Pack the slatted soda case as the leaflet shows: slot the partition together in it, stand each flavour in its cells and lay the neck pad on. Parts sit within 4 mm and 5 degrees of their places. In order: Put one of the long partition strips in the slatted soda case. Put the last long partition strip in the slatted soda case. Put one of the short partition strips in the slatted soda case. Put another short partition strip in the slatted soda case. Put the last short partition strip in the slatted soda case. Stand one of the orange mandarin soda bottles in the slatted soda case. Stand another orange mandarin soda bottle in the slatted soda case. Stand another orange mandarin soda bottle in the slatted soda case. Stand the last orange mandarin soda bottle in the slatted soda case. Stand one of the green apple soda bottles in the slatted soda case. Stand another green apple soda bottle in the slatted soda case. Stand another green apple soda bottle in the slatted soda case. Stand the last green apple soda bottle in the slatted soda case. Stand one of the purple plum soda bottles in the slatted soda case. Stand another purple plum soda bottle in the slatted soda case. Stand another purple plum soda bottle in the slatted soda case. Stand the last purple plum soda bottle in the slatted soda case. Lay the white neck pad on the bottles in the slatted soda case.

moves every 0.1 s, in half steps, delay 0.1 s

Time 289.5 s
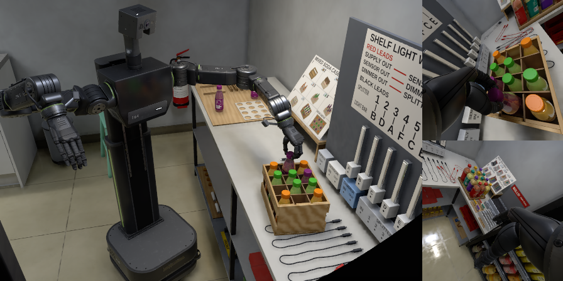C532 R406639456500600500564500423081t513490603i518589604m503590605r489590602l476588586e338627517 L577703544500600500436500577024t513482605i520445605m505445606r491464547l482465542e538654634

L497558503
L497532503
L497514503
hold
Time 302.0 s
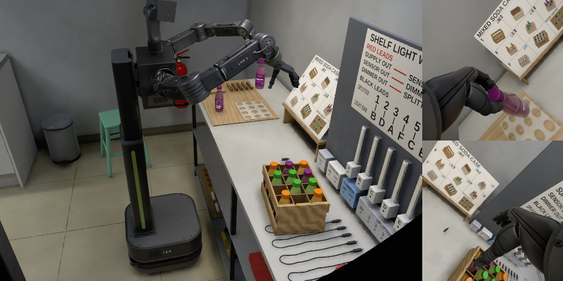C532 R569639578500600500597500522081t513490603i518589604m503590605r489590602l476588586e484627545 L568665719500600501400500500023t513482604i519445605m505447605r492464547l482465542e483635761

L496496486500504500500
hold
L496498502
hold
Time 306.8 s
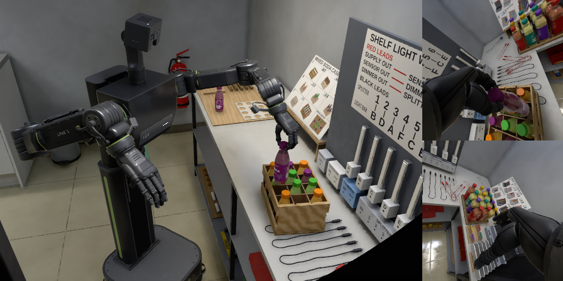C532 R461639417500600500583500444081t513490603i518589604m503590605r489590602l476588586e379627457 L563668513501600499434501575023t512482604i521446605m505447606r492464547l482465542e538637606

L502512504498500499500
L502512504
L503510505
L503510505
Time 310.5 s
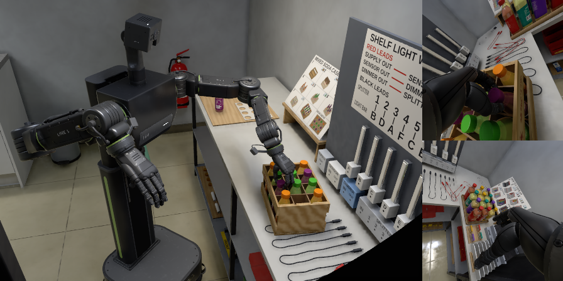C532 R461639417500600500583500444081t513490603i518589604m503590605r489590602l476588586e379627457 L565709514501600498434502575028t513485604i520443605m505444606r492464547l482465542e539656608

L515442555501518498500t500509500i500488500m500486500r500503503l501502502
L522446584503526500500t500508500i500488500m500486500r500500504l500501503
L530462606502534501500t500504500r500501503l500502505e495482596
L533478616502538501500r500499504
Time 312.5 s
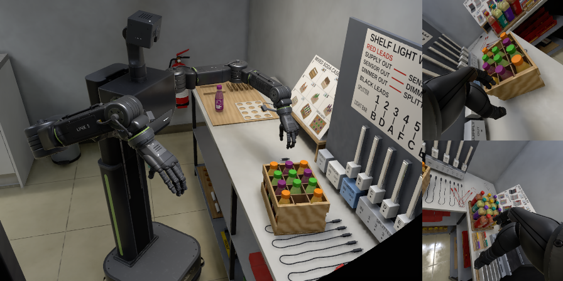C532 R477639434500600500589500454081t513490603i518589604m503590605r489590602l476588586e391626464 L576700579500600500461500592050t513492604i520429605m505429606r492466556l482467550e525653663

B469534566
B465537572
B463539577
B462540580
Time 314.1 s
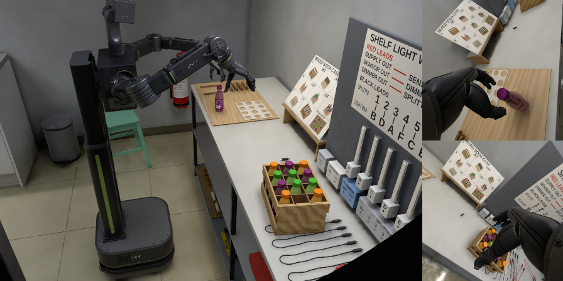C532 R526638571500600500597500523081t513490603i518589604m503590605r489590602l476588586e442626536 L506699745500600500410500544050t513492604i520429605m505429606r492466556l482467550e415653774

hold
hold
hold
hold
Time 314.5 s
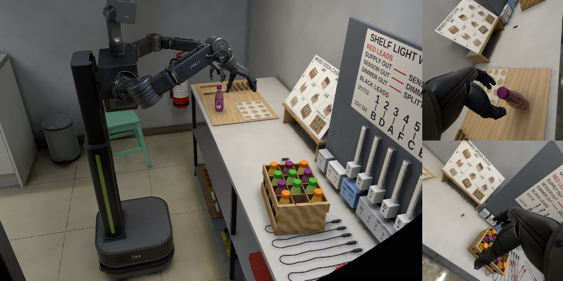C532 R527639569500600500597500523081t513490603i518589604m503590605r489590602l476588586e442626536 L507699744500600500410500545050t513492604i520429605m505429606r492466556l482467550e415653774

hold
hold
hold
hold
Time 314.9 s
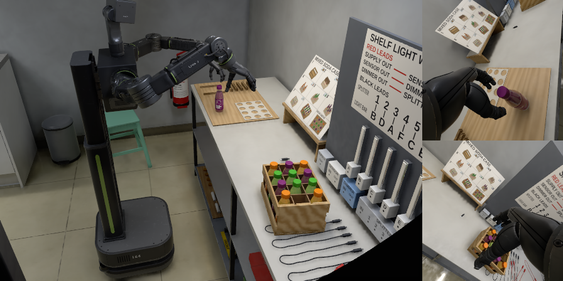C532 R527639570500600500597500523081t513490603i518589604m503590605r489590602l476588586e442626536 L507700744500600500410500545050t513492604i520429605m505429606r492466556l482467550e415653774

hold
hold
L510512490t500496500i500504500m500504500
L522524482i500502500m500502499
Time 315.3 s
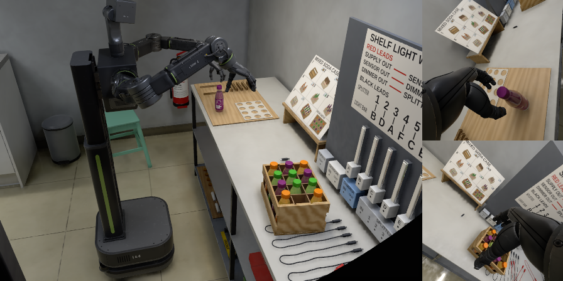C532 R527639570500600500597500523081t513490603i518589604m503590605r489590602l476588586e442626536 L507700744500600500410500544049t513492604i520430605m505430606r492466556l482467550e415653774

L523538480t500491500i499504500m500504499r500500498l500500499
L517544485t500499500i500501500m500501500r499500500l499500500
L508546493t500495500i500504500m500503500r500500499l500500499
L501540498t500502500i501500500m501500500r500500501l500500501
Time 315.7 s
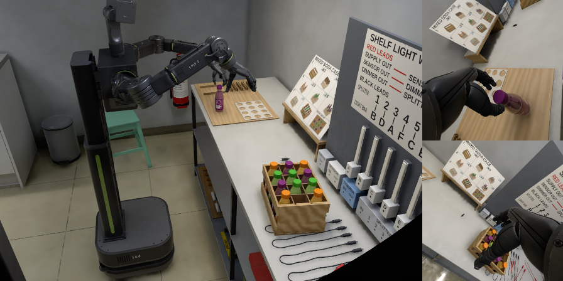C532 R527639570500600500597500523081t513490603i518589604m503590605r489590602l476588586e442626536 L511707741499600500411499545041t513487605i520433605m505433605r492466555l482467550e419656772

L497526500t500502500i500499500
Li500499500m500499500
hold
hold
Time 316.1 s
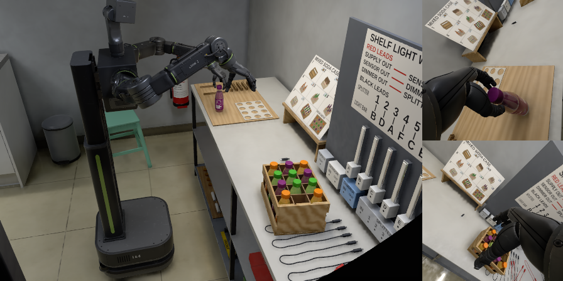C532 R527639570500600500597500523081t513490603i518589604m503590605r489590602l476588586e442626536 L511711741500600500410500545043t513488605i520433605m505433605r492466556l482467550e419658772

hold
Lt500495500i500505500m500505500
hold
Lt500495500i500505500
Lt500495500i500505500m500505500
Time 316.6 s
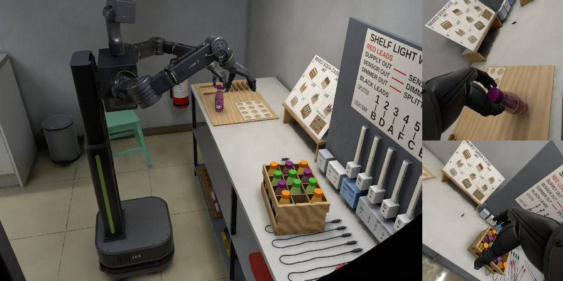C532 R527639570500600500597500523081t513490603i518589604m503590605r489590602l476588586e442626536 L511711741500600500410500545034t513484605i520438605m505437605r492466556l482467550e419658772

Lt500496500i500505500
Lt500496500i500505500m500504500
Lt500495500i500505500m500504500
Lt500500499i500505500m500504500
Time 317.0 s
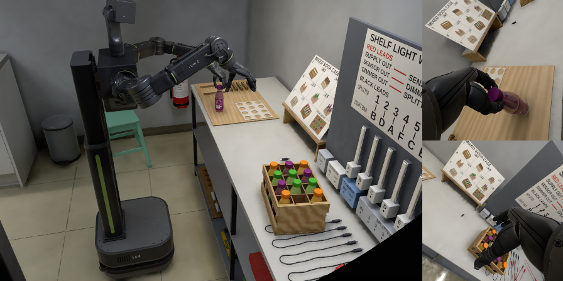C532 R527639570500600500597500523081t513490603i518589604m503590605r489590602l476588586e442626536 L511711741500600500410500545026t513481605i520443606m505443605r492466556l482467550e419658772

Lt500501500i499500500m500504500
Lt500495499i499502499m500501500
Lt501488498i499504499m500501499r500500498l500500498
Lt501483496i499507498m500503498l501500498
Li499508498m500505498r500500497
Lm500506498l501500498
Lr500500498
Lr500500498l500500498
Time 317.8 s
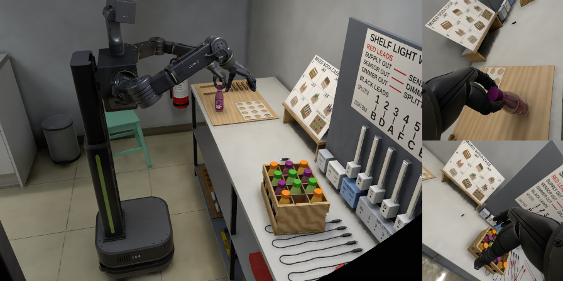C532 R527639570500600500597500523081t513490603i518589604m503590605r489590602l476588586e442626536 L511711741500600500410500545024t512480604i520443605m505443605r492466552l483467547e419658772

Lr500500498l500500498
hold
L498488499r500500498l500500498
L498468499
L501436498
L501404496498498499500r500499498l500499499
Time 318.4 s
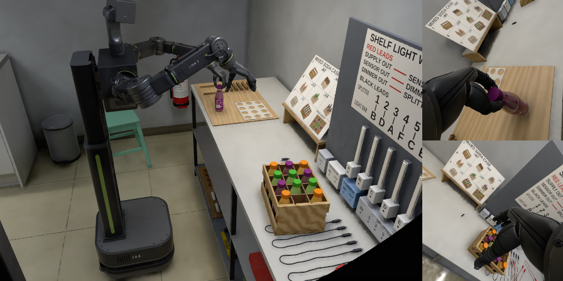C532 R527639570500600500597500523081t513490603i518589604m503590605r489590602l476588586e442626536 L511708741500600500410500545024t512480604i520443605m505443605r492467550l482467545e419656772

L503382493498496499500e507454501
L506370487500492500500e509446495
L512368479500488500500e520444488
L518374468500484500500r499499499l500499499e532446479
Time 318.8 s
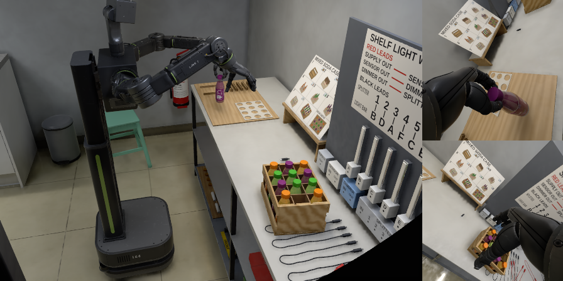C532 R527639570500600500597500523081t513490603i518589604m503590605r489590602l476588586e442626536 L512689740500600500409500542024t512480604i520443605m505443605r492466548l482466544e420648771

L527386457500478500500
L534404448500474500500
L535428446500472500500
L530454453500476500500
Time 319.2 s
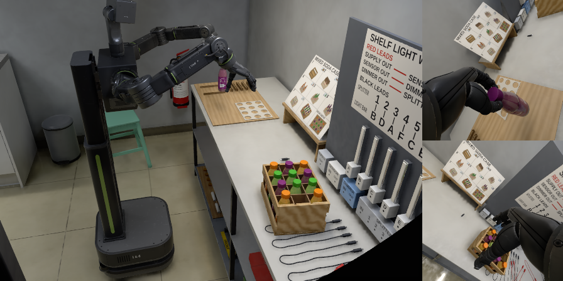C532 R527639570500600500597500523081t513490603i518589604m503590605r489590602l476588586e442626536 L517670733500600500405500530024t512479604i520443605m505443605r491465547l482465543e428640766

L519476467500482500500
hold
L501494496
hold
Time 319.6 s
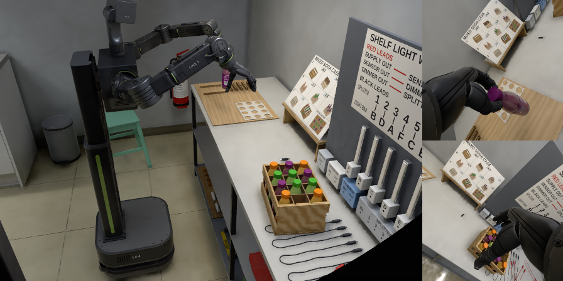C532 R527639570500600500597500523081t513490603i518589604m503590605r489590602l476588586e442627536 L521666727500600500402500520024t512479604i520443605m505443605r491465547l482465543e431638763

hold
hold
B501498498
B505493491
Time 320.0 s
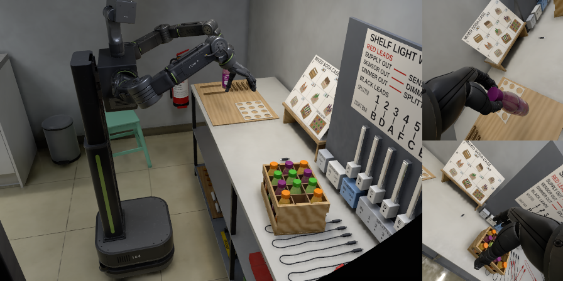C532 R527639570500600500597500523081t513490603i518589604m503590605r489590602l476588586e442627536 L521666727500600500402500520024t512479604i520443605m505443605r491465547l482465543e432638763

B510486482
B515478472
B519469462
B524462453
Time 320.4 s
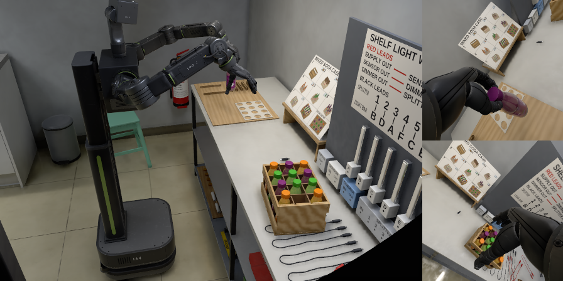C532 R527638556500600500599500517081t513490603i518589604m503590605r489590602l476588586e441626524 L531666714500600499403500526024t512479604i520443605m505443605r491465547l482465543e448638751

B527456446
B530451439
B533446433
B535442429
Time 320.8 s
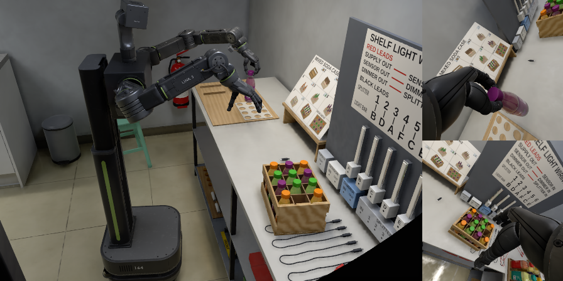C532 R526639517500600500600500500081t513490603i518589604m503590605r489590602l476588586e434627498 L556666671500600500409500541024t512479604i520443605m505443605r491465547l482465543e481638721

B536440426
Lt502487497r500499499 B537438424
B537438424
B536439425
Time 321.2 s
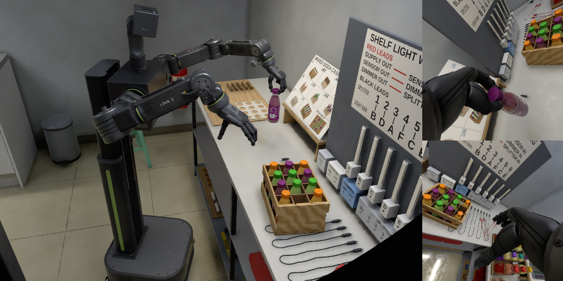C532 R514639466500600500598500479081t513490603i518589604m503590605r489590602l476588586e420627468 L576667610500600500420500560024t512480604i520443605m505443605r491464547l482465543e514638675

B535441428
B533444432
B531448437
L496498505498500499500 B528454442
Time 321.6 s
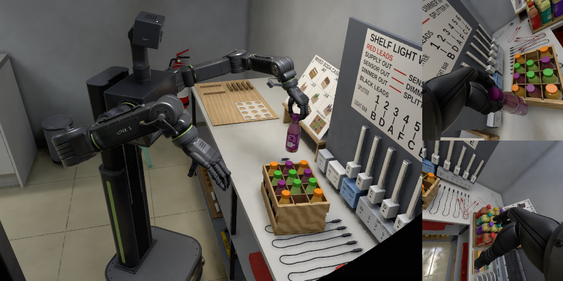C532 R492639420500600500591500459081t513490603i518589604m503590605r489590602l476588586e402627443 L583666549500600500434500575024t513480604i520443605m505443605r491464547l482465543e535638627

B525460450
B521467459
L498496509 B517474468
B512482477
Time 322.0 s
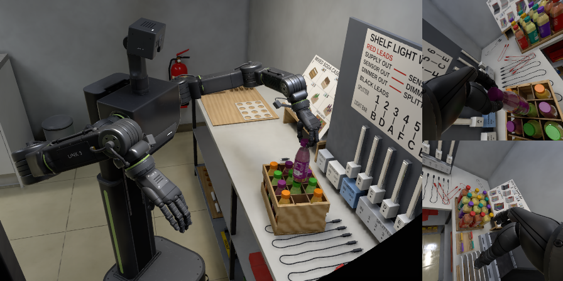C532 R472639393500600501585500447081t513490603i518589604m503590605r489590602l476588586e388627430 L580666508500600500445500584024t513480604i520443605m505443605r491464547l482465543e543638596

B507490487
hold
hold
hold
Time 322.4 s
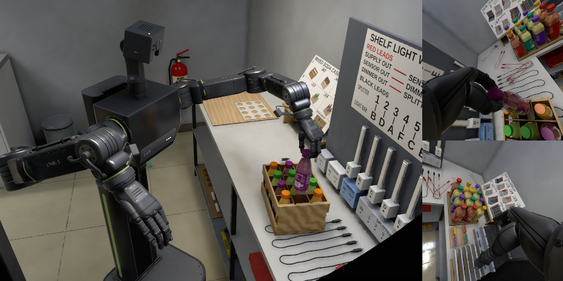C532 R467639388500600500583500444081t513490603i518589604m503590605r489590602l476588586e385626427 L579666499500600500448500585024t513480604i520443605m505443605r491464547l482465543e544638590

hold
hold
hold
hold
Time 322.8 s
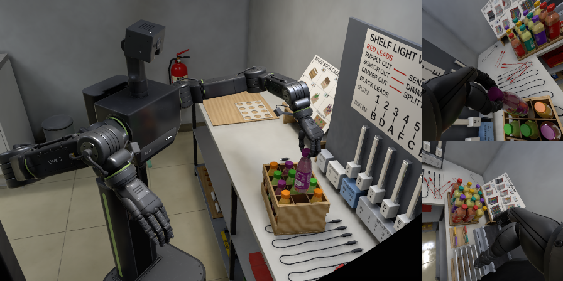C532 R468639388500600500583500444081t513490603i518589604m503590605r489590602l476588586e385626427 L579666499500600500448500585024t513480604i520443605m505443605r491464547l482465543e544638590

hold
hold
hold
hold
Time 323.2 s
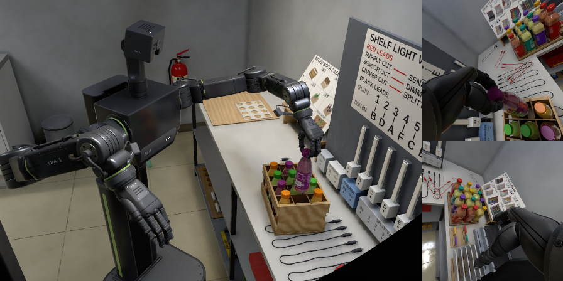C532 R468639388500600500583500444081t513490603i518589604m503590605r489590602l476588586e385627427 L579666500500600500448500585024t513480604i520443605m505443605r491464547l482465543e544638590

L499500502
L500504503
L502510504
L502516504
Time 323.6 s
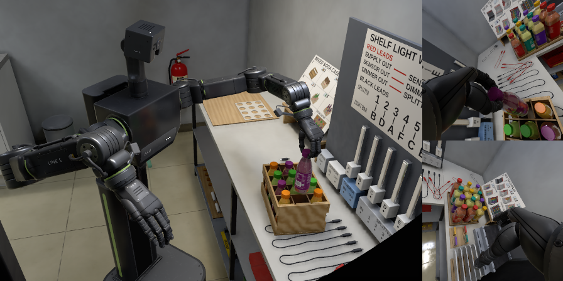C532 R468639388500600500583500444081t513490603i518589604m503590605r489590602l476588586e385627427 L579667499500600500448500585024t513480604i520443605m505443605r491464547l482465543e544638590

L502518504
L502518504
L502518504
L502518504
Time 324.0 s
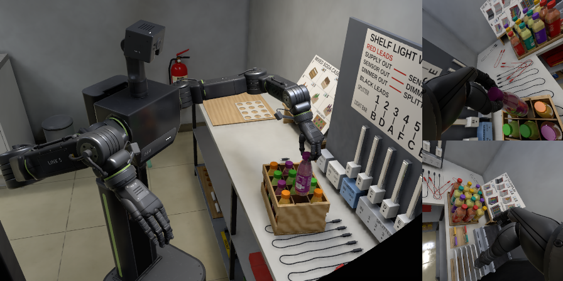C532 R468639388500600500583500444081t513490603i518589604m503590605r489590602l476588586e385627427 L580670500500600500448500585024t513480604i520443605m505443605r491464547l482465543e544640591

L502522504
L503526503
L502536501
L500540503
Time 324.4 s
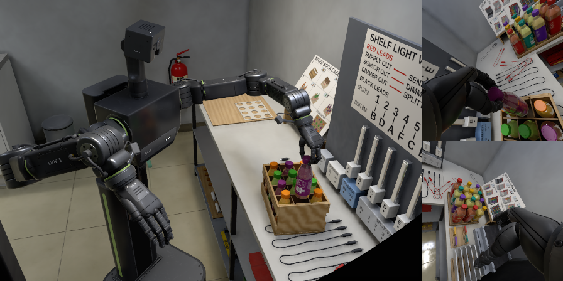C532 R468639388500600500583500444081t513490603i518589604m503590605r489590602l476588586e385627427 L580675500500600500448500585024t513480604i520443605m505443605r491464547l482465543e545642591

L499540504
L499532504
L499518504
Lt500487497i500508498m499506497
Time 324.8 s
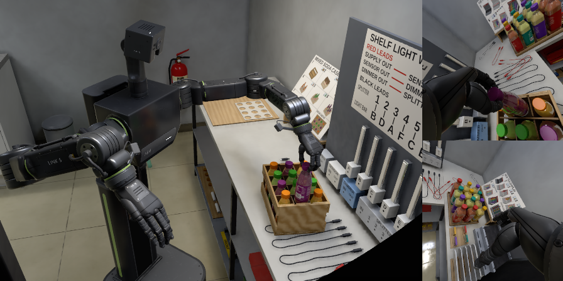C532 R468639388500600500583500444081t513490603i518589604m503590605r489590602l476588586e385627427 L581682500500600500448500585024t513480604i520443605m505443605r491464547l482465543e545645591

hold
hold
hold
L499524502
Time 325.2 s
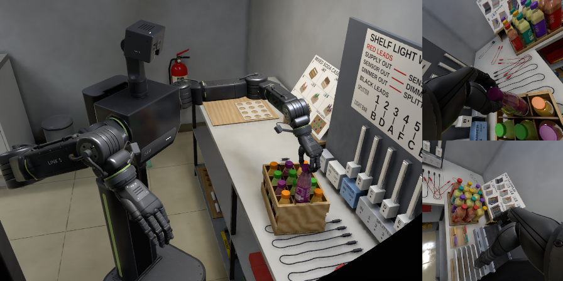C532 R468639388500600500583500444081t513490603i518589604m503590605r489590602l476588586e385627427 L581682500500600500448500585023t512480604i521444605m504444604r491464547l482465543e545645592

L499554502e501518498
L499586502e501530498
L499600502
L497602503
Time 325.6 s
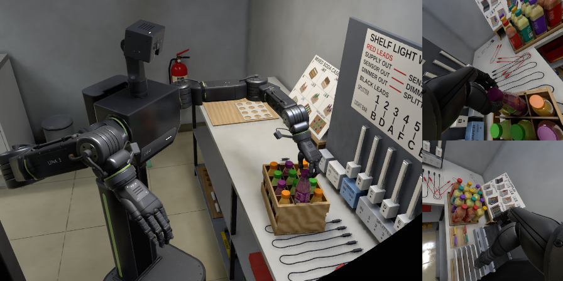C532 R468639388500600500583500444081t513490603i518589604m503590605r489590602l476588586e385627427 L581692500500600500448500585023t512480604i521444605m504444604r491464547l482465543e545650592

L497596503500500500500
L497578503
L497558503
L497532503
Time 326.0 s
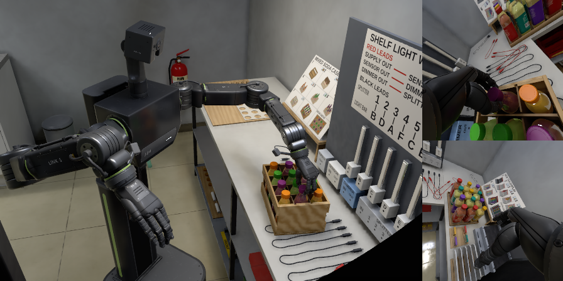C532 R468639388500600500583500444081t513490603i518589604m503590605r489590602l476588586e385627427 L581708500500600500448500585023t512480604i521444605m504444604r491464547l482465543e545656591

hold
L497504503
Lt502486497m500505499
hold
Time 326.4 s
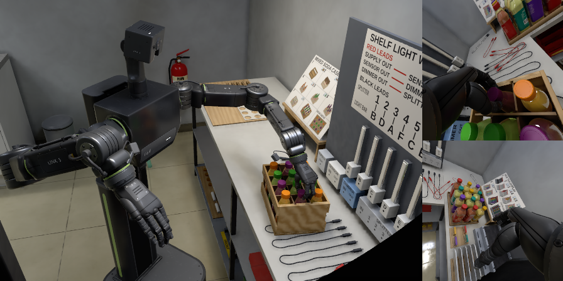C532 R467639388500600500583500444081t513490603i518589604m503590605r489590602l476588586e385627427 L580711500500600499448500585023t512480604i521444605m504444604r491464547l482465543e545657591

Lt502490498i499506499m500504499
Lt501497499i500502499m500501499
Lt500501500i500499500m500499500
Lt500501500
Lt500502500i500498500m500498500
Lt500502500i500497500m500497500
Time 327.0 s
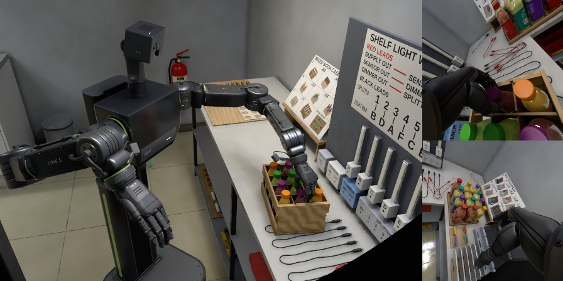C532 R468639388500600500583500444081t513490603i518589604m503590605r489590602l476588586e385627427 L580711500500600500448500585027t512482604i521442605m504442604r491464547l482465543e545657591

Lt500505500i500493500m500494500r500501501l500500501
Lt500507500i499491500m500492501l501502502
Lt501505500m501494501r500500504l500502504
Li499497500r500501503l500501503
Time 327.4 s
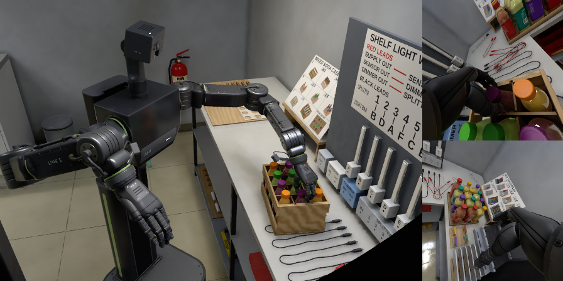C532 R468639388500600500583500444081t513490603i518589604m503590605r489590602l476588586e385627427 L580711500500600500448500585041t512488604i521434605m504435605r491465548l482467545e545657591

Lm501498500r500501506l500500502
Ll500499503
hold
L499496502r500500502
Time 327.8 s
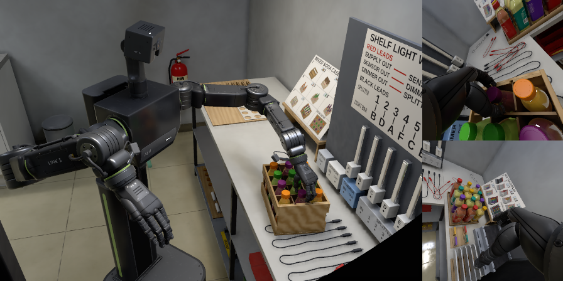C532 R468639388500600500583500444081t513490603i518589604m503590605r489590602l476588586e385627427 L580711500500600500448500585043t513489604i520433605m505433605r492466554l481466548e545657591

L499490502
L499462502r500500501
L496434505e501468506
L483424515
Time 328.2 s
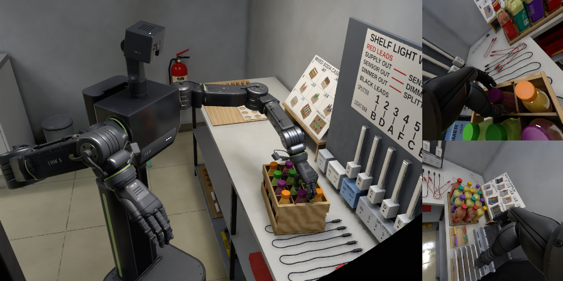C532 R468639388500600500583500444081t513490603i518589604m503590605r489590602l476588586e385627427 L580707500500600500448500585043t513489604i520433605m505433605r492466555l481466549e545655591

L470434522
L471458520
hold
hold
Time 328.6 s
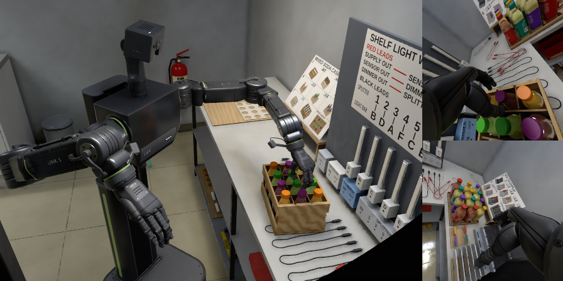C532 R467639388500600500583500444081t513490603i518589604m503590605r489590602l476588586e385626427 L576698503500600499448501585043t513489604i520433605m505433605r492466555l481466549e544651596

hold
hold
hold
B497505505
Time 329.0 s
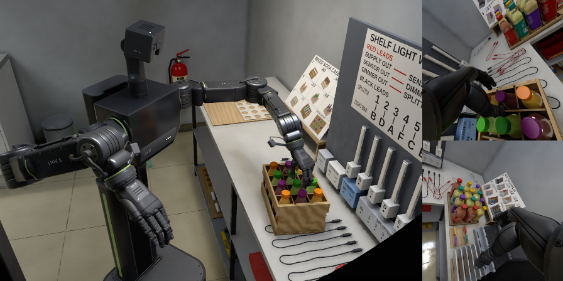C532 R468639388500600500583500444081t513490603i518589604m503590605r489590602l476588586e385626427 L576698503500600500448500585043t513489604i520433605m505433605r492466555l481466549e544651596

B493515513
L499498507500500500500 B487526522
B482535531
B477543539
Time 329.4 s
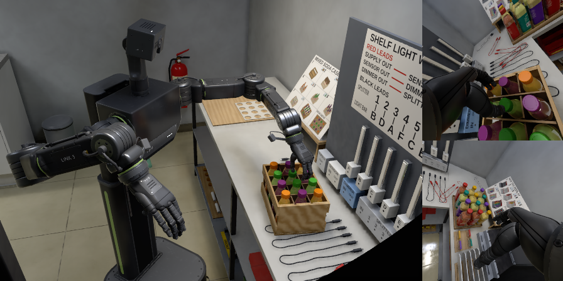C532 R478639401500600501586500449081t513490603i518589604m503590605r489590602l476588586e393626436 L580698521500600500443500582043t513489604i520433605m505433605r492466555l481466549e543651614

B474550545
B470555549
B468559553
B467560554
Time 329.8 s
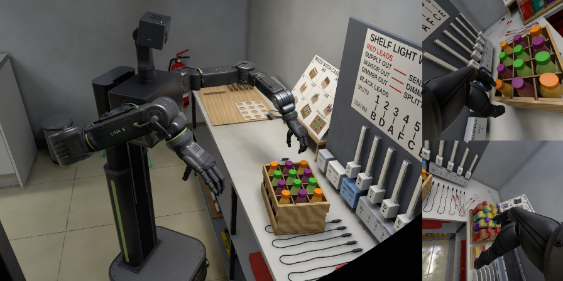C532 R500639436500600500592500462081t513490603i518589604m503590605r489590602l476588586e411627458 L584698569500600500432500573043t513489604i520433605m505433605r492466555l481466549e534651654

B468559554
B470557552
B472553548
B475546541
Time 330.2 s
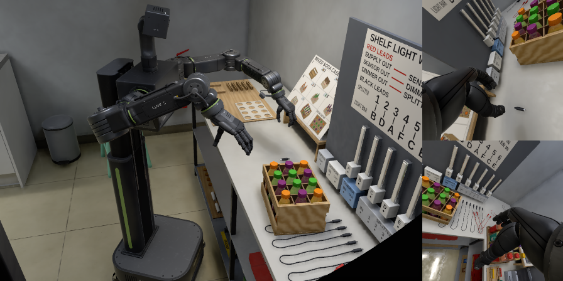C532 R518638476500600500597500476081t513490603i518589604m503590605r489590602l476588586e427626484 L581698621500600500422500562043t513489604i520433605m505433605r492466555l481466549e519651697

B480538534
B485529526
B490519518
B495509509
